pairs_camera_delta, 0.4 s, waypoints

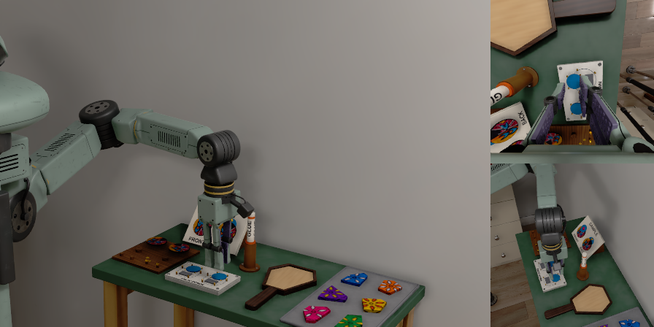R -55 203 1757, 0 96 29, -62 23 -75, 25. Camera 757, 3 -96 -29

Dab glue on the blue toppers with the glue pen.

position x=+4 y=-27 z=+7 rotation rx=+3.1 ry=+25.1 rz=+2.1 grip=+1
